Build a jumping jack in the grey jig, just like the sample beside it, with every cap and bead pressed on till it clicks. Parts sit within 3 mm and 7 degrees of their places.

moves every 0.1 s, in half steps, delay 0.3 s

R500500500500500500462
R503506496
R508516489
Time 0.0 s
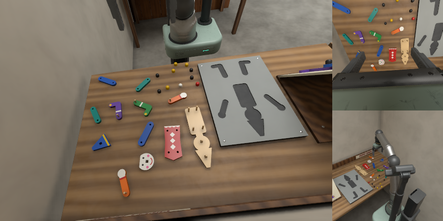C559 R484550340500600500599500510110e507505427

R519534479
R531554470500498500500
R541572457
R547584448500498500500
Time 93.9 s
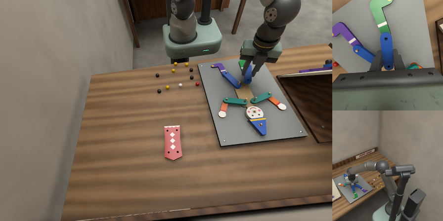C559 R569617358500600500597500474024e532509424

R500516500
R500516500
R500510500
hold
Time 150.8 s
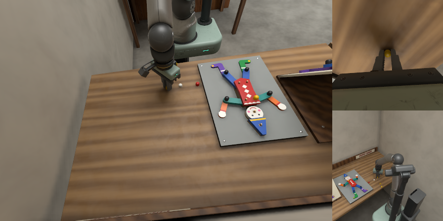C559 R489627355500600500430500571015e492509422

R575444471
R597462463
R608480459
R613492458
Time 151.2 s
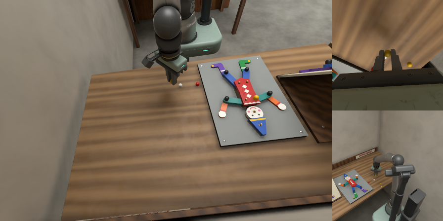C559 R497615352500600500430500571015e497506427

R613498458
R611500457
R611502457
R608502459
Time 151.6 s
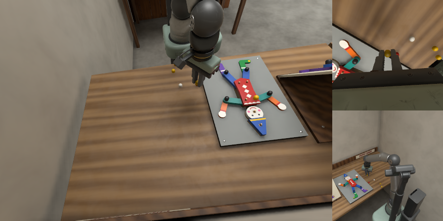C559 R518611344500600500430499571015e501508421

R602502462
R588504467
R571506474
R547508481
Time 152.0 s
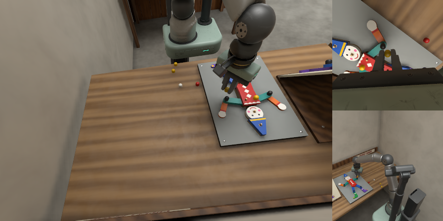C559 R546611334500600501430499571015e507514409

R524512491
R509510498
hold
hold
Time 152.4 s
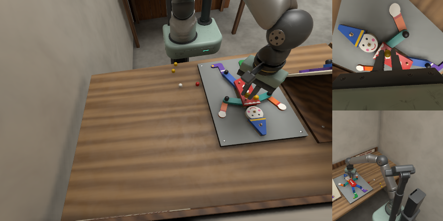C559 R560612329500600500430500571015e514519400

R500500500
hold
R500504500
R500512500
R500518500
R500518500
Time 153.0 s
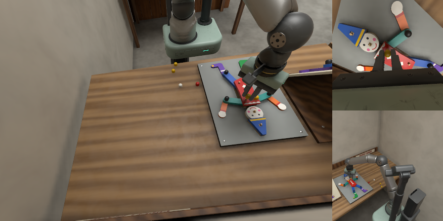C559 R560613329500600500430500571015e515520399

R500514500
R500508500
hold
hold
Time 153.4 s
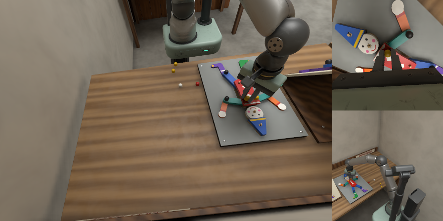C559 R560616329500600500430500571015e515521398

R500502500500500500510
hold
hold
hold
R500492502
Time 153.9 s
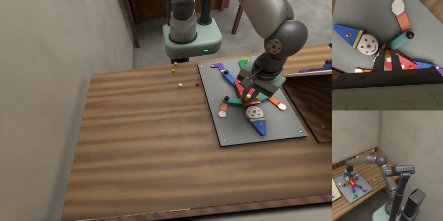C559 R560617329500600500430500571016e515521398

R498480502
R493478507
R485486515
R484496517
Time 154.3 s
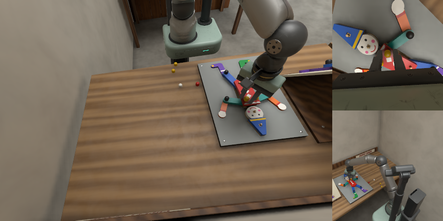C559 R560617329500600500430500571025e515521398

R492508509
R498516502
R498520500
R498526500
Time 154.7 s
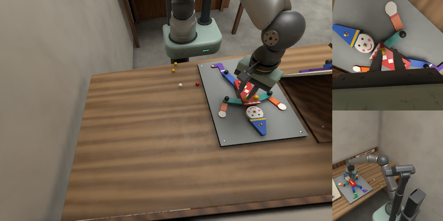C559 R558614331500600500430500571025e513518401

R498532502
R498534502
hold
hold
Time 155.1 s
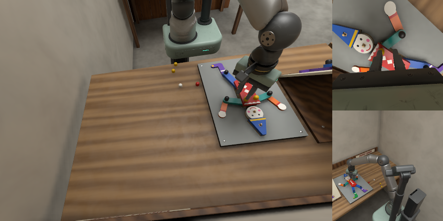C559 R557615332501600499430501571024e513518401

R498514500
R495496503
R483484513
R466476528
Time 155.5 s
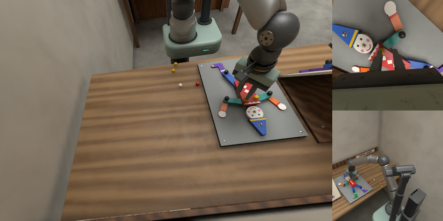C559 R557615332501600498430502571024e513518402

R442480545
R423488558
R413494566
R410498569
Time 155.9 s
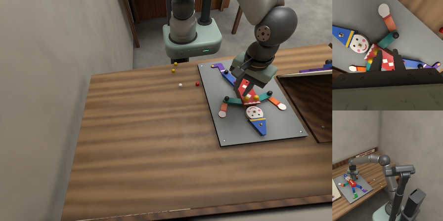C559 R555613334500600500430500571025e511515406

R410498571
R410500571
R410500569
R408502569
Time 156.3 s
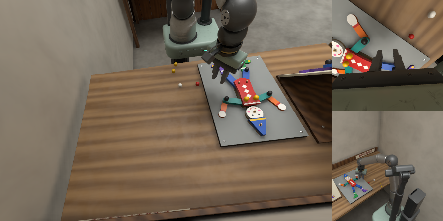C559 R535610349500600500430500571025e506507422

R410506569
R413510568
R425518558
R442526545
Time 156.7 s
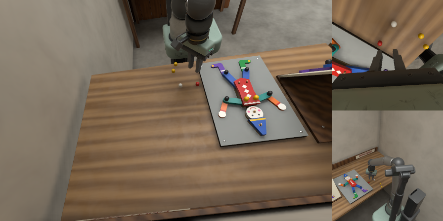C559 R514610364500600500430500571025e507502440

R466528526
R488524510
R498514502
hold
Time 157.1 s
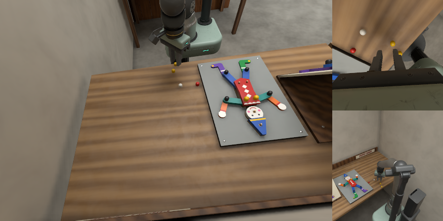C559 R499613376501600500430500571025e510501448

hold
hold
R500510500500500500507
R500520500
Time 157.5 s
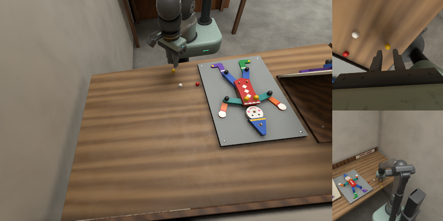C559 R496618379500600500430500571025e508501447

R500530500
R500536500
R500532500
R502526500
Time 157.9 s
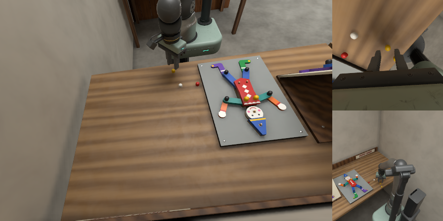C559 R496620379500600500430500571032e507501445

R500518500
R500512500
hold
hold
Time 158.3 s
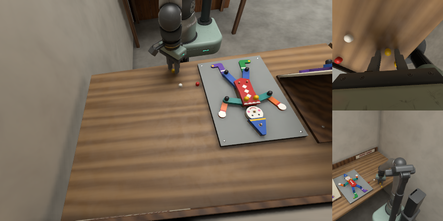C559 R496627379500600500430500571032e504502440

hold
R498500500500502500468
hold
R500500500500500500500
hold
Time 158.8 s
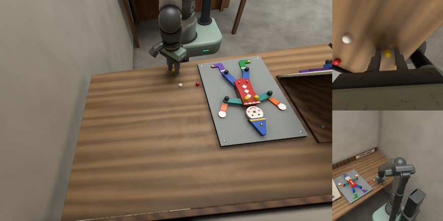C559 R496628379500600500430500571032e503502439

R500492500
R500480500
R509462498
R522442490
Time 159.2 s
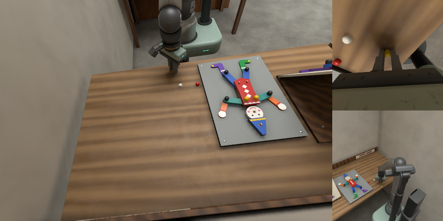C559 R496628379500600500430500572015e503502439

R547436479
R576446467
R598464459
R607480455
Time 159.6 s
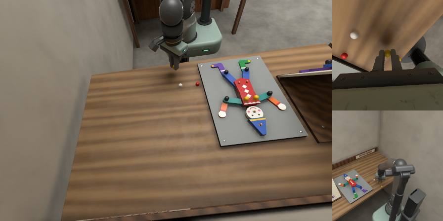C559 R498620378500600500430500572015e508501445

R610492451
R612498452
R612500454
R612502454
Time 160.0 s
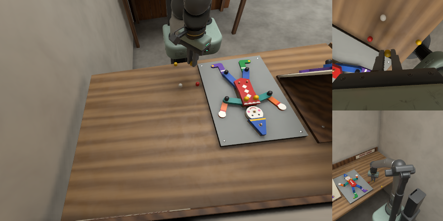C559 R518611369500600500430499572015e510501443

R607502455
R601502455e511528425
R585504462
R570506469
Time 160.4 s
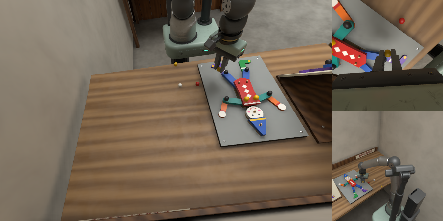C559 R543611359500600500430499572015e510505428

R549508479
R523512488
R507510497
R502506500
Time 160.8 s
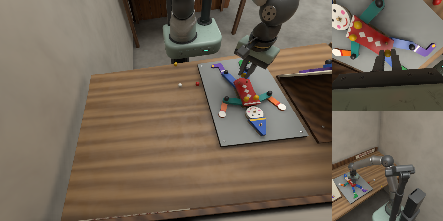C559 R561611351500600501430499572015e513511413

hold
hold
hold
R500506500
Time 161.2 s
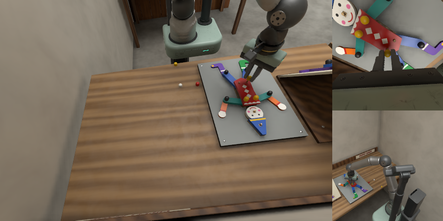C559 R566613349500600500430500572015e515513410

R498514500
R498518498
R500518500
R500512500
hold
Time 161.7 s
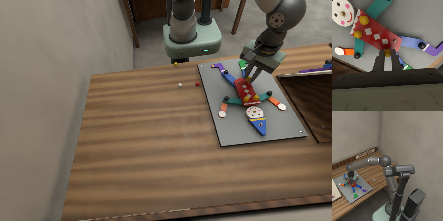C559 R566614349500600500430500572015e515513410

hold
hold
R500502500500500500510
hold
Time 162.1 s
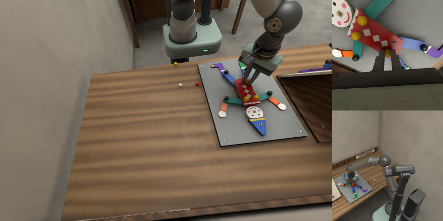C559 R566617349500600500430500572015e515514408

hold
hold
R500492500
R500478500
R493476507
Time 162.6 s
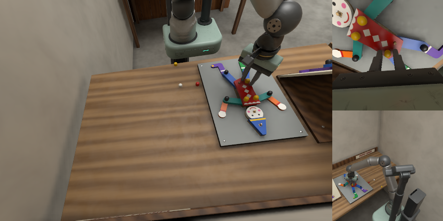C559 R566618349500600500430500572025e515514408

R483486515
R482498517
R490508510
R497516504
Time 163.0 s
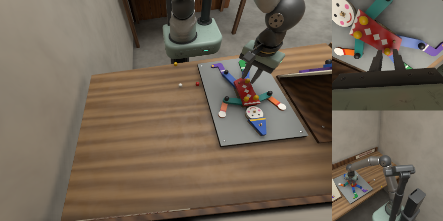C559 R566614350500600500430500572025e514512411

R500520500
R500526502
R500532502
R500532502
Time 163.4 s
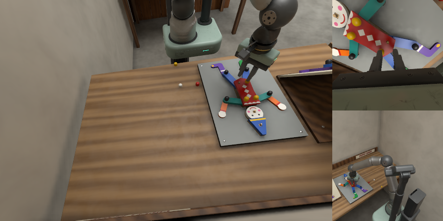C559 R563614352500600500430500572025e513511413

hold
R500532502
hold
hold
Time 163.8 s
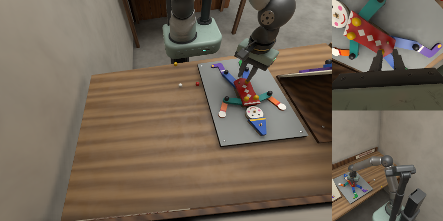C559 R563615352501600498430502572024e513511413

R500514502
R497496504
R483484511
R465476521
R440480535
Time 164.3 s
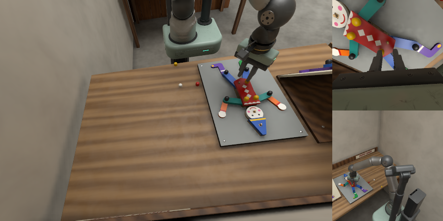C559 R563615352501600499430501572025e513511414

R419488547
R408494552
R405498556
R404500558
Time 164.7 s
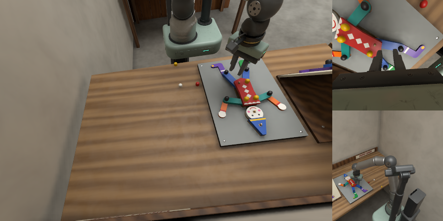C559 R553611358500600500430500572025e511507422

R405500556
R403500554
R403502556
R405506556
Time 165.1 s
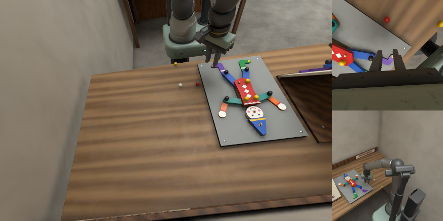C559 R532610370500600500430500572025e511502441

R407510554
R421520545
R440528535
R465528521
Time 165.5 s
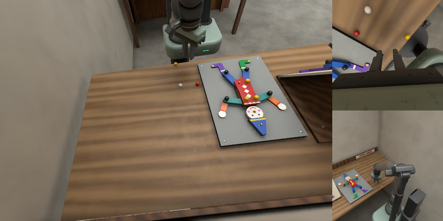C559 R510611383501600500430501572025e515501456

R488524510
R498514500
hold
R500500500
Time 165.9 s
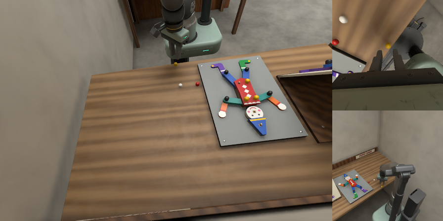C559 R499617389500600500430500571025e515501458

hold
R500502500500500500507
R500508500
R500518500
R500528500
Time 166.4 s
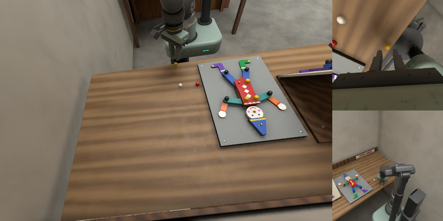C559 R499618389500600500430500572025e514501456

R500536500
R502534500
R502526502
R500518502
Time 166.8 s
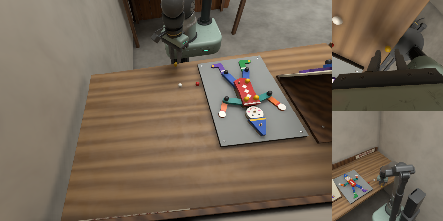C559 R499622389500600500430500571032e512501453

R498510500
R500504500
hold
hold
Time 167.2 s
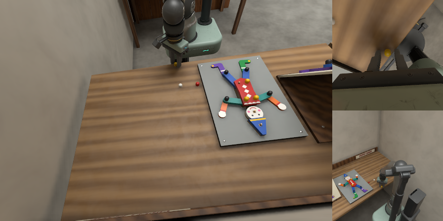C559 R499628389500600500430500571032e509501448

hold
R500500500500500500468
hold
hold
hold
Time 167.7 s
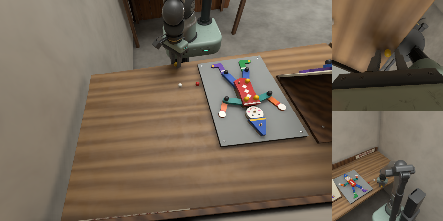C559 R499628389500600500430500571032e509501448

R500494498
R500482498
R507466495
R519448488
R540444474
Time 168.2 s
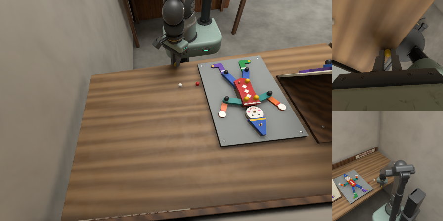C559 R499628389500600500430500571015e509501448

R567454454
R583468442
R591482437
R593494433
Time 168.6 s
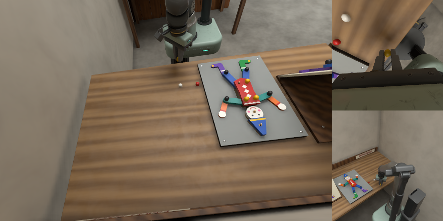C559 R504617386500600500430500572015e513501455

R595500434
R595500436
R595500436e487520414
R591500437
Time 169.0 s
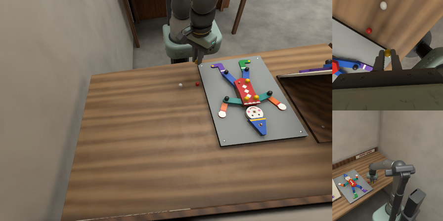C559 R521613374500600500430499571015e511501445

R582500441
R571500451
R557502461
R538502473
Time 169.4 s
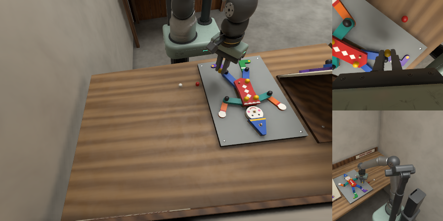C559 R545613358500600501430499571015e509506425

R522504484
R509504494
hold
R500500500
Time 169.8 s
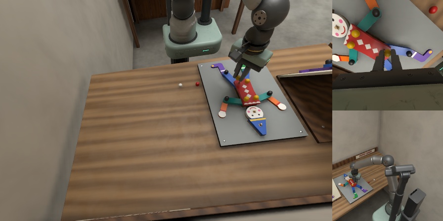C559 R558613349500600501430500572015e511511414

hold
hold
R500508500
R502514500
R502518500
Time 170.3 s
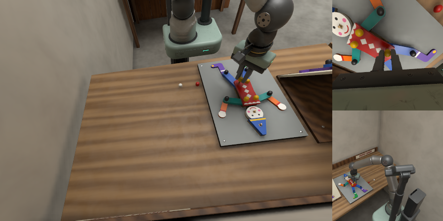C559 R559613348500600500430500572015e512511412

R500518500
R500512500
hold
hold
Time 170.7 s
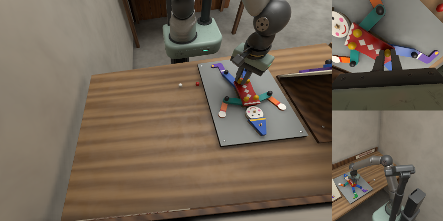C559 R559617349500600500430500572015e512512411

R500502500500500500510
hold
hold
hold
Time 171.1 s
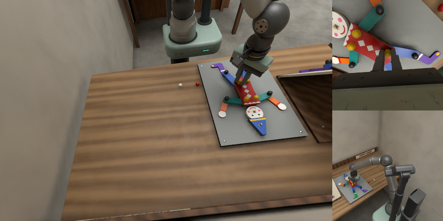C559 R559617349500600500430500572015e512512411

R498498500
R498486500
R497476504
R489480512
R482492517
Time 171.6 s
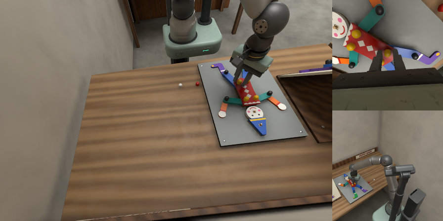C559 R559617349500600500430500572025e512512411

R485504511
R495512505
R498518502
R500524502
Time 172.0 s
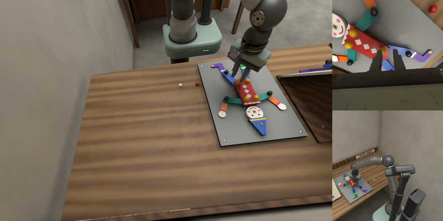C559 R556614351500600500430500572025e511510415

R500528502
R498532502
R498534502
hold
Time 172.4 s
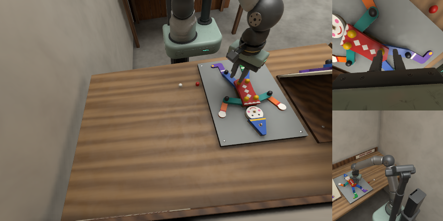C559 R556615351501600499430502572024e511510415

hold
R498514502
R495496503505502503500
R481486504504510503500
R460480508502518502500
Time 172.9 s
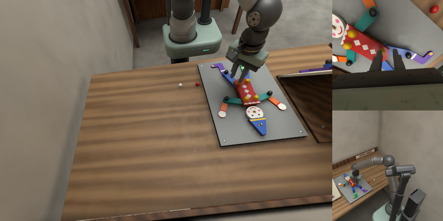C559 R556615351502600498430503571024e511510415

R432486513502528500500
R411494516500538500500
R400500518500544500500
R400504518500544500500
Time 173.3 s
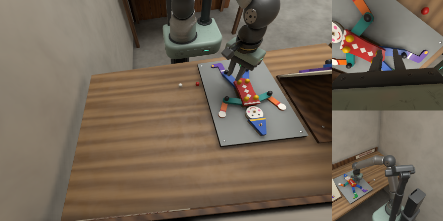C559 R553613352500600500434500575025e510508419

R413514515500536502500
R434524511500528502500
R464526505502516500500
R487522501
